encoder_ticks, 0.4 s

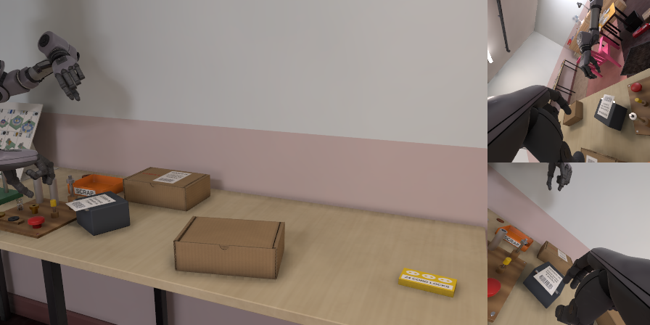R joints -43 34 111 -77 25 88, 278 -224 165, 34 25 -91, 67 62 42, 36, tips 15 22 124, 23 72 125, 5 72 125, -11 40 66, -27 38 59. L joints -10 34 134 -110 69 115, 331 129 335, 45 -18 -88, -6 97 -23, 41, tips 15 -8 118, 24 -84 120, 5 -44 74, -11 -40 66, -27 -38 59. Torso joints 587. Base. Camera 596 -1411 533, 16 95 -27, 99 -17 -1
1559,2433,3308,1172,2332,3051,36,15,22,124,23,72,125,5,72,125,-11,40,66,-27,38,59,1935,2438,3570,793,2835,3352,41,15,-8,118,24,-84,120,5,-44,74,-11,-40,66,-27,-38,59,587,0,0,2048

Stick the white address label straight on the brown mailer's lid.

1559,2434,3308,1172,2332,3052,36,15,22,124,23,72,125,5,72,125,-11,40,66,-27,38,60,1936,2437,3570,793,2836,3352,40,15,-8,118,24,-84,120,5,-44,74,-11,-40,66,-27,-38,59,587,-16,14,2039
